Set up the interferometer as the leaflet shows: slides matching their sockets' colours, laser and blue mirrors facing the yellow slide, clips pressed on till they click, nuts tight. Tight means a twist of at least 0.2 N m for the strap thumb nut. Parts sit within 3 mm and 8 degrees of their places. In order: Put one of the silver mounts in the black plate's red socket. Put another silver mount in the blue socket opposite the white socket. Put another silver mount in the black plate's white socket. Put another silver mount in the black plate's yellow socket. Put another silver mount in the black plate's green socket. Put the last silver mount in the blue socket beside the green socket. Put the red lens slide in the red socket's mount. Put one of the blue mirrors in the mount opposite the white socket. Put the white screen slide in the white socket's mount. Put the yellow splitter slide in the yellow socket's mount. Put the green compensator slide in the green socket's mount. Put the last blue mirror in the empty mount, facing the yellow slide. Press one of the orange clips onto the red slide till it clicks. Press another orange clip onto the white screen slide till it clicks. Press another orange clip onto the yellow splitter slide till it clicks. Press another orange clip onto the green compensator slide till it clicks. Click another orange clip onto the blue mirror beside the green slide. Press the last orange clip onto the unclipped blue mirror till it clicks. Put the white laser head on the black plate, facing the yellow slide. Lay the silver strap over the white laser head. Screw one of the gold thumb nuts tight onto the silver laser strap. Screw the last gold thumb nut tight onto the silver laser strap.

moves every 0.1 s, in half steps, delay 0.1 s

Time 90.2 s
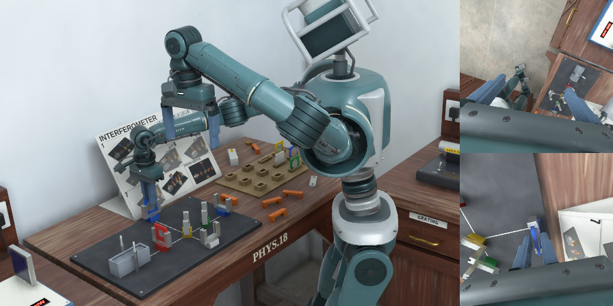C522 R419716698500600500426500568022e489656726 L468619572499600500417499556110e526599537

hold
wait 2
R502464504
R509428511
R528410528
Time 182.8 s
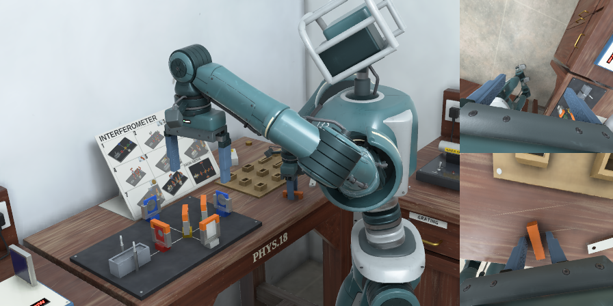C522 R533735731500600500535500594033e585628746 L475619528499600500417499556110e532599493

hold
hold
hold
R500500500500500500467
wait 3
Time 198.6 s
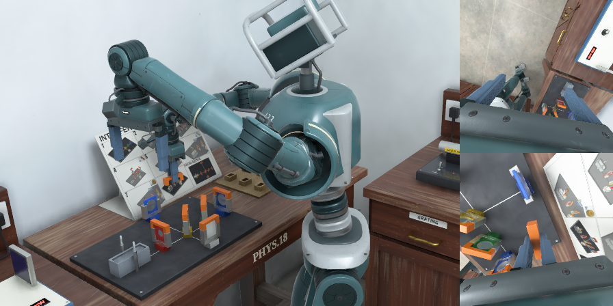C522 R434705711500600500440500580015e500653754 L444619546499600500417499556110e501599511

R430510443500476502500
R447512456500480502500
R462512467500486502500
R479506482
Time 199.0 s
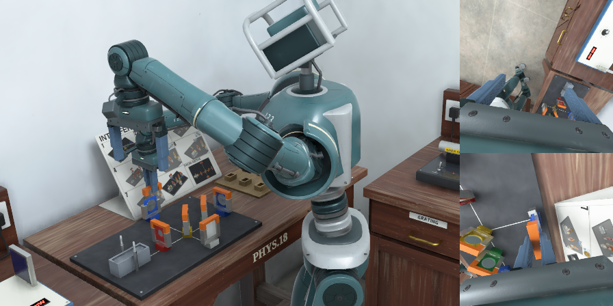C522 R420707699500600500428500569015e485655741 L444619546499600500417499556110e501599511

R492502495500498500500
hold
hold
hold
R502504500
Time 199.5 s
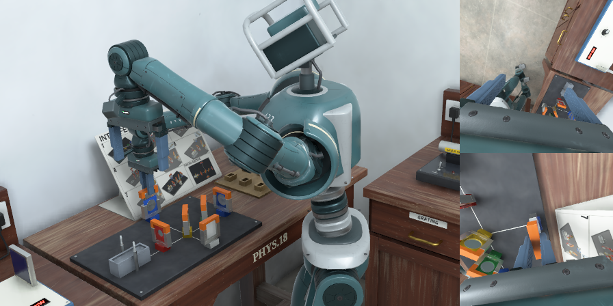C522 R418708698500600500426500568015e482656738 L444619546499600500417499556110e501599511

R502510500
R502512502
R500512502
R500512500
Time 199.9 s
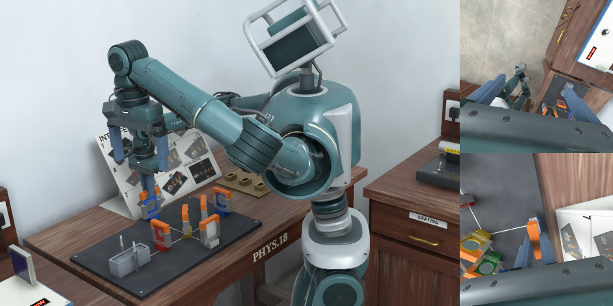C522 R419710698500600500426500568015e483656739 L444619546499600500417499556110e501599511

R500512500
R500510500
R500512500
R500512500
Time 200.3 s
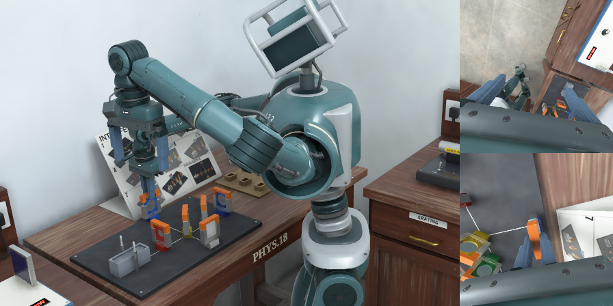C522 R419712698500600500426500568015e483657738 L444619546499600500417499556110e501599511

R500510500
R500508500
R500508500
R500510500
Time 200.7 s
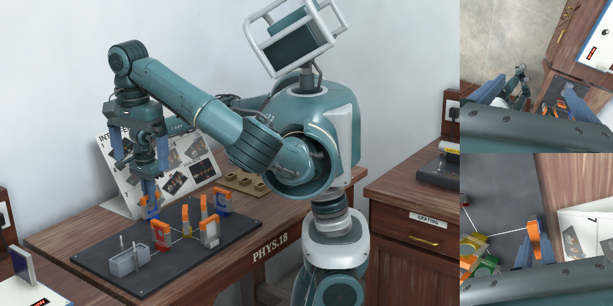C522 R419714698500600500426500568015e483658738 L444619546499600500417499556110e501599511

R500516500
R500520500
R500524500
R500528500
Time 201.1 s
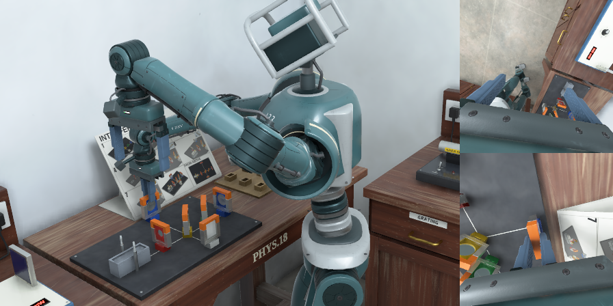C522 R419714698499600500427500568015e483658738 L445619546499600500417499556110e501599511

R500530500
hold
R496504502
R498504500
hold
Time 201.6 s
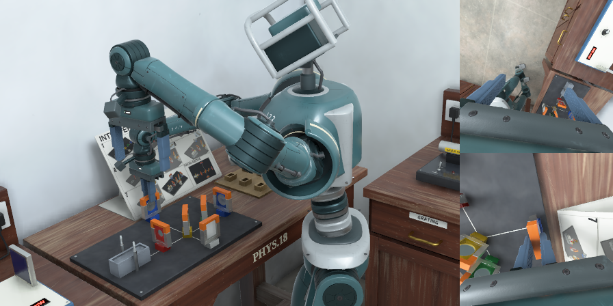C522 R419714698500600500426500568015e483658738 L444619546499600500417499556110e501599511

R500504500
hold
hold
R500500500
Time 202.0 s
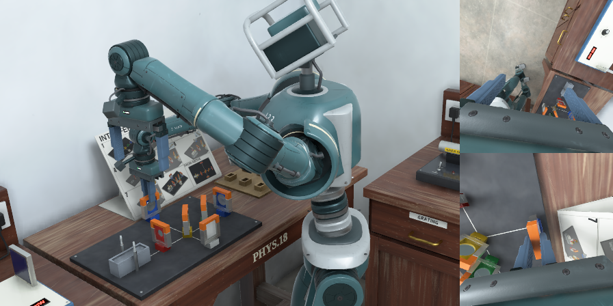C522 R419714698500600500426500568015e483658738 L444619546499600500417499556110e501599511

hold
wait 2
R498500500500500500518
hold
hold
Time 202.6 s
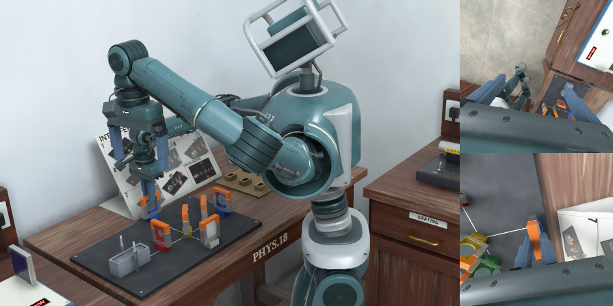C522 R419714698500600500426500568020e483658738 L444619546499600500417499556110e501599511

hold
hold
hold
R504468502500498500515
R507434509500494500500
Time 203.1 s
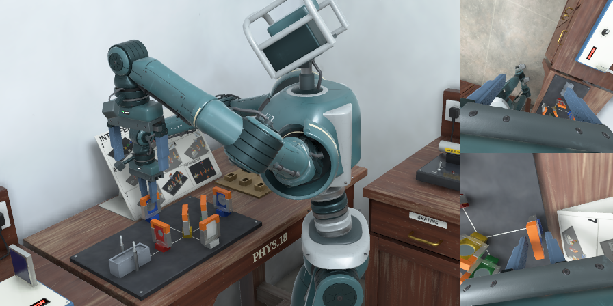C522 R418714698500600500426500568033e483658738 L444619546499600500417499556110e501599511

R516416529500490500500
R528418552500486500500
R540442579500482500500
R551472596500480500500
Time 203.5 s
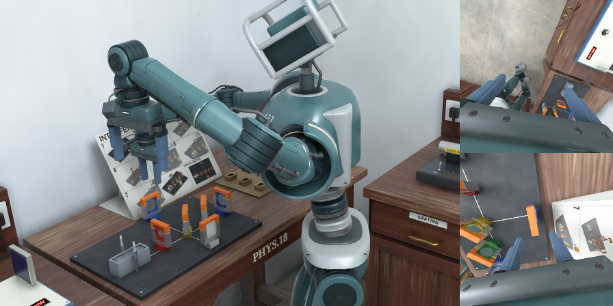C522 R422698704499600500422500562048e486651744 L444619546499600500417499556110e501599511

R556492605500482498500
R558498607500482498500
R558500607500482500500
R556500607502482500500
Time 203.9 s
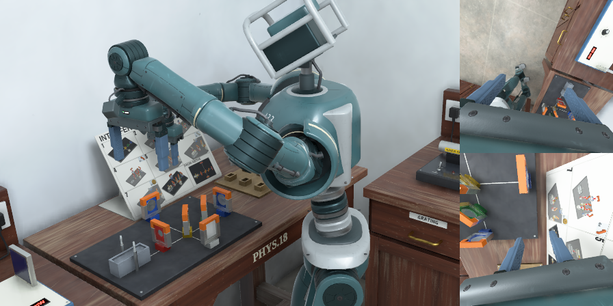C522 R435694726499600500414500550048e503648757 L444619546499600500417499556110e501599511

R556500605502482498500
R556500605500482498500
R556500607500482500500
R556500607500482500500
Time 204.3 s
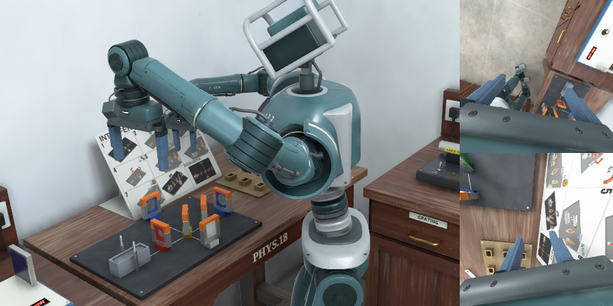C522 R447694749499600500408499538048e522644764 L444619546499600500417499556110e501599511

R556500607500482500500
R558500607500482498500
R558500607502482498500
R556500605502482500500
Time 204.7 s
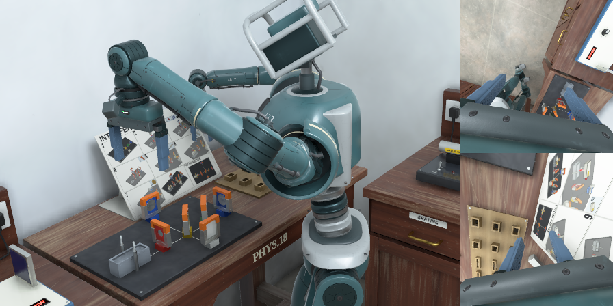C522 R460694772499600499403499525048e536639766 L444619546499600500417499556110e501599511

R556500605500482500500
R556502607500480500500
R554514602500480500500
R551534594502482498500
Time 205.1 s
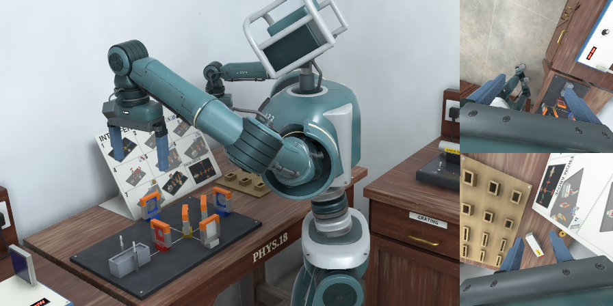C522 R473694795499600499401499511048e543636766 L444619546499600500417499556110e501599511

R539568569502482498500
R523596542500482500500
R510602521500484500500
R505590510502486500500
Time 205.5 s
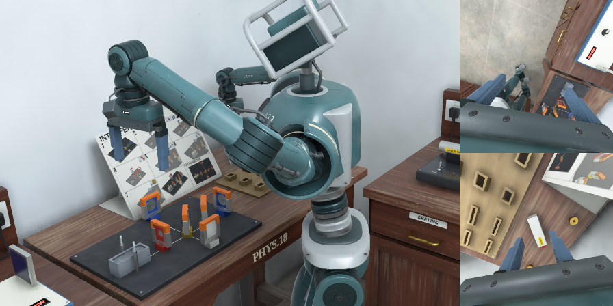C522 R482708810499600499400499498048e542638766 L444619546499600500417499556110e501599511

R504570504502488500500
R502552502500492500500
R500528500500496500500
R500508500
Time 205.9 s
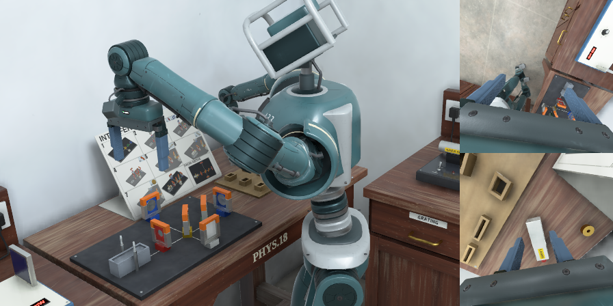C522 R483724811499600499401499489048e537643766 L444619546499600500417499556110e501599511

R500500500
hold
R500504500
R500518500
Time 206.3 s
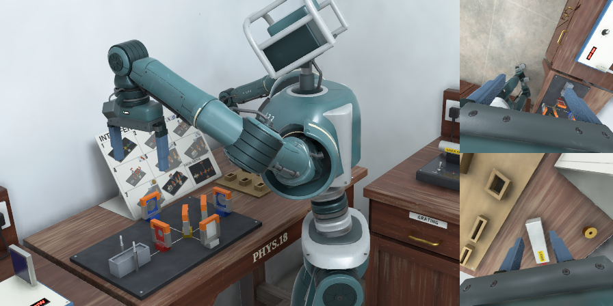C522 R483725812499600500401499489048e537644766 L444619546499600500417499556110e501599511

R500534500500502500500
R500536498
R500530500
R500516500
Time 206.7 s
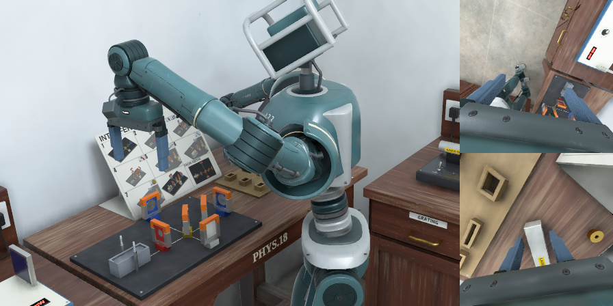C522 R483731811499600500401499490048e535646765 L444619546499600500417499556110e501599511

hold
hold
R500500500
R500500500500500500460
R500500500500500500460
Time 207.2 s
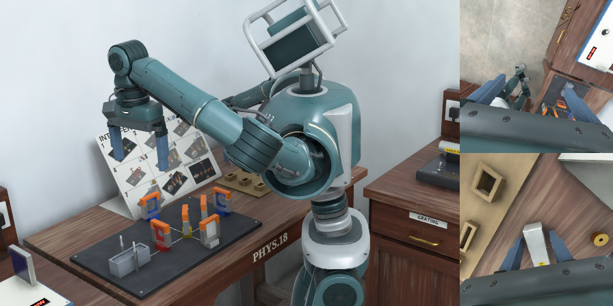C522 R483733811499600500401499490048e534647765 L444619546499600500417499556110e501599511

R500500500500500500460
R500500500500500500465
hold
hold
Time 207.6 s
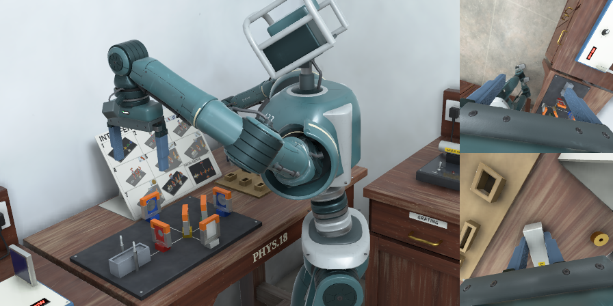C522 R483733811499600500401499490029e534647765 L444619546499600500417499556110e501599511

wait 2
R495466490500504500500
R490432477500506500500
R483410459500510500500
R477406438500512500500
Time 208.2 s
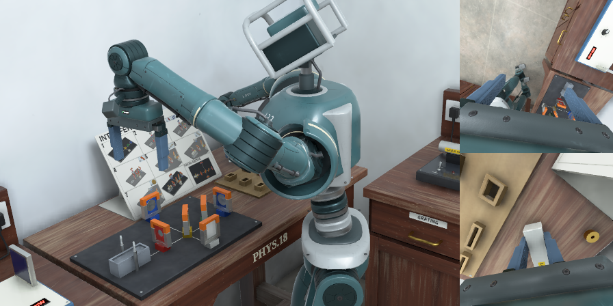C522 R482726809499600500400499492029e537643766 L444619546499600500417500556110e501599511

R470408424500512500500
R466414417498512500500
R465422411498512500500
R463428405500514500500
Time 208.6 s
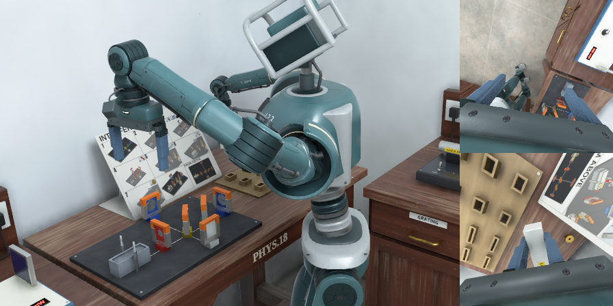C522 R476706794499600500400499501029e544636766 L444619546499600500417499556110e501599511

R461438399500514500500
R460446395498512500500
R456458390498512500500
R454470388500512500500
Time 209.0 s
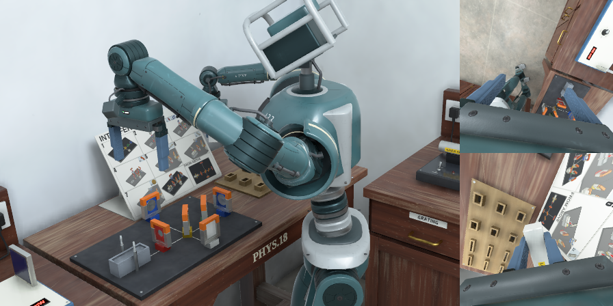C522 R467693773499600500401499511029e543637766 L444619546499600500417499556110e501599511

R454480386500512500500e442516498 Le500500500
R457488384498512500500e432514493
R455492384498512502500e427516488
R457500384498514500500
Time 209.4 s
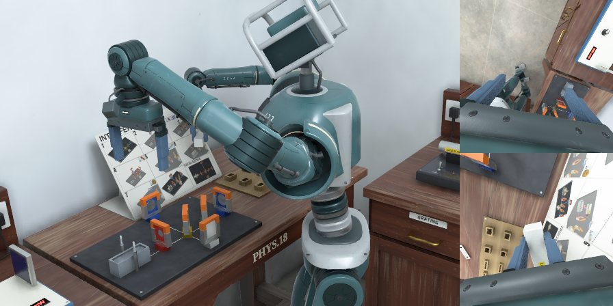C522 R457687748500600500402499520029e530640765 L444619546499600500417499556110e501599511

R455500384500514500500
R455498384500512500500
R457498384500512502500
R457500384500512502500
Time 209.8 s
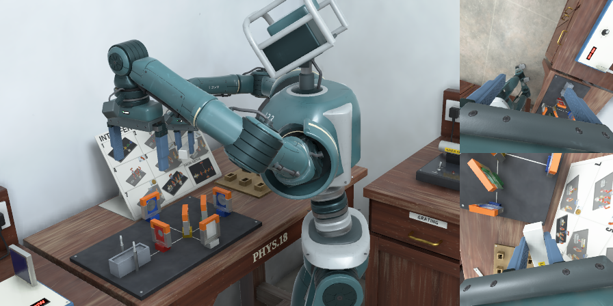C522 R447687723500600500404500529029e511645760 L444619546499600500417499556110e501599511

R457500384498512500500e408510443
R456498386498514500500
R456498386500514500500
R457498384500512500500
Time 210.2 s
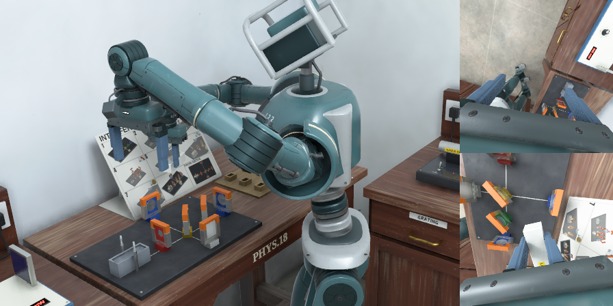C522 R436687698500600500408500539029e491648749 L444619546499600500417500556110e501599511

R455498384500512502500
R455500384500512502500
R457500384500512500500
R456498386500512500500
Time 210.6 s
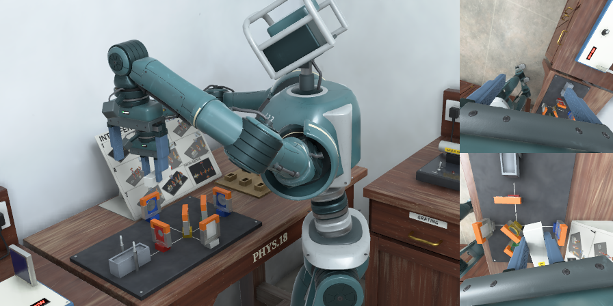C522 R426687673500600500412500547029e474649730 L444619546499600500417499556110e501599511

R454498386500512502500
R454500386498512502500
R456504386498512502500
R458516391500512502500
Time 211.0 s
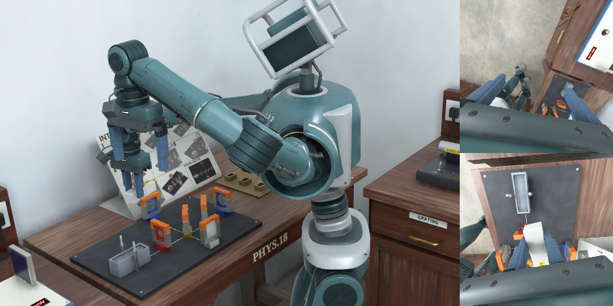C522 R416687649500600500417500555029e463647705 L444619546499600500417499556110e501599511

R465548411500512502500
R473582436500512502500
R484596467500512502500
R493590485500510502500
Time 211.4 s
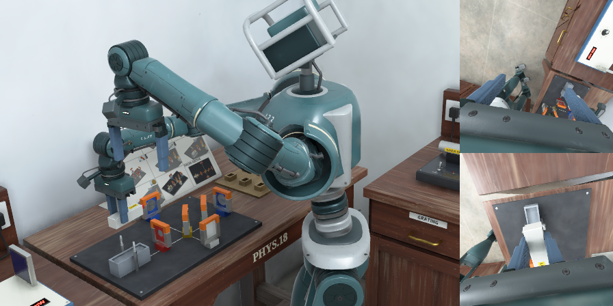C522 R408697629500600500422500563029e462647682 L444619546499600500417499556110e501599511

R496574496498508500500
R498554498
R498528498500502500500
hold
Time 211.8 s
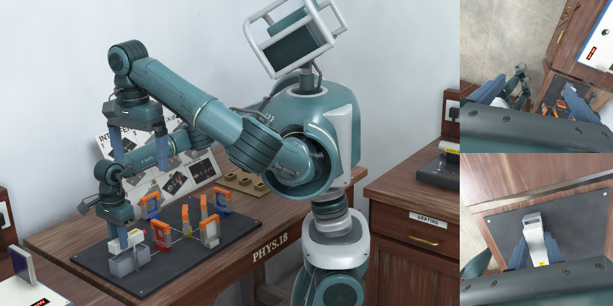C522 R407713627500600500426500567029e464654676 L444619546499600500417499556110e501599511

hold
hold
R502502502
R504506502
R506508500
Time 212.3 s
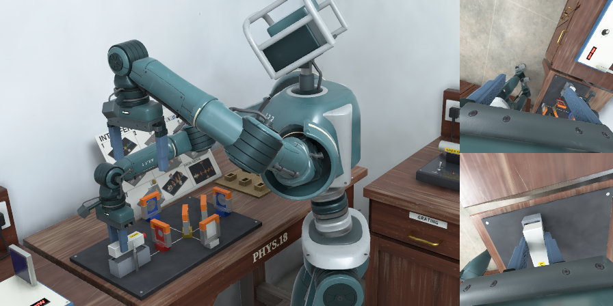C522 R407714627500600500426500568029e464655676 L444619546499600500417499556110e501599511

R506508500
R504506500
R500506500
R500508500
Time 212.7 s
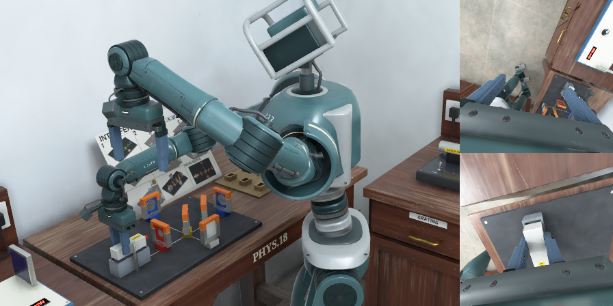C522 R408716627500600500426500568029e464656677 L444619546499600500417499556110e501599511

R500510500
R500508500
R500506500
R500508500
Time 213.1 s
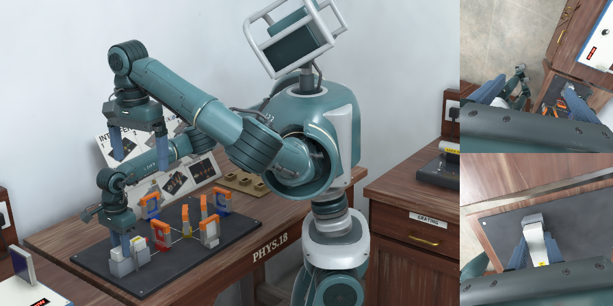C522 R408718627500600500426500568029e464657676 L444619546499600500417499556110e501599511

R500506502
hold
hold
R500500500
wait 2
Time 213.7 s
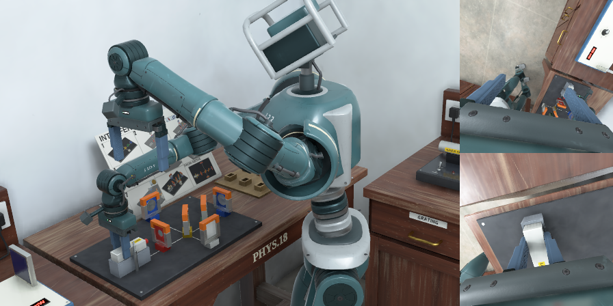C522 R408719627500600500426500568029e465657676 L444619546499600500417499556110e501599511

hold
hold
R500500500500500500519
hold
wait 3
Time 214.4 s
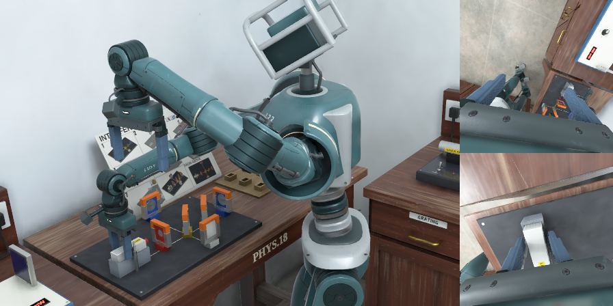C522 R408719627500600500426500568048e465657676 L444619546499600500417499556110e501599511

hold
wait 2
R500466500500498500500
R504430504
R517410515500496500500
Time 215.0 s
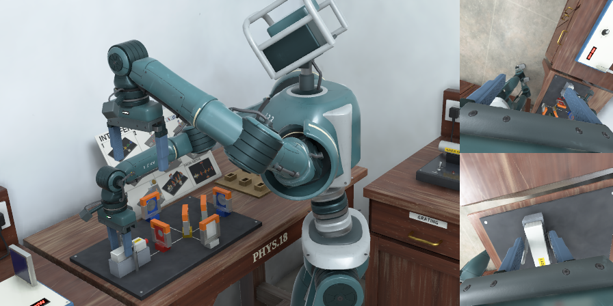C522 R408714627500600500426500567048e464656676 L444619546499600500417499556110e501599511

R534416531500492498500
R554456554500490498500
R571502576500490498500
R577524590500492498500
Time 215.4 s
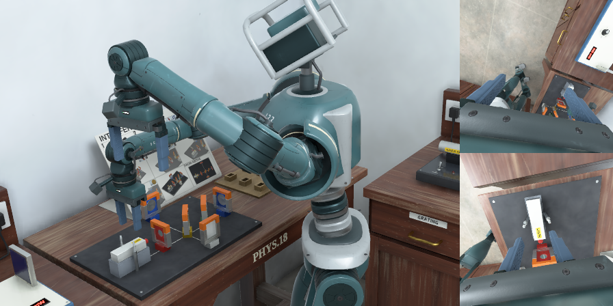C522 R417701635500600500422500563048e462651692 L444619546499600500417499556110e501599511

R575526596500492498500
R575520598500490498500
R577512598500490498500
R579502598500492498500
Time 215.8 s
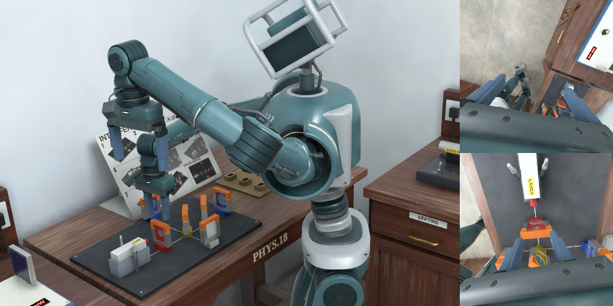C522 R434706655499600500418499557048e469656718 L444619546499600500417499556110e501599511

R579496596500492498500
R581490594500490498500
R583488593500490498500
R583490593500490498500
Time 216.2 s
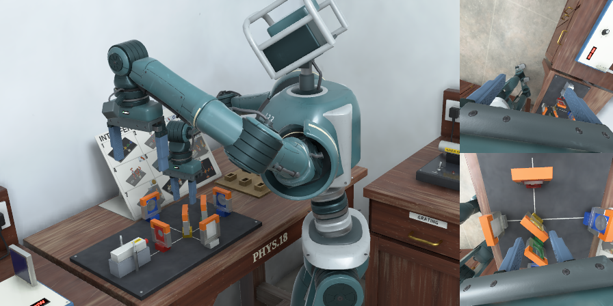C522 R451704676499600500414499552048e484656740 L444619546499600500417499556110e501599511

R581496592500490498500
R577506596500490498500
R573514600500492498500
R571516600500492498500
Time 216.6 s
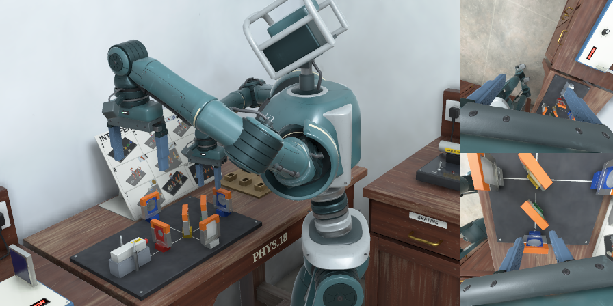C522 R469704696499600499411499545048e506651758 L444619546499600500417499556110e501599511

R571516600502490498500
R573516598502490498500
R577516594500492498500
R581512592500492500500
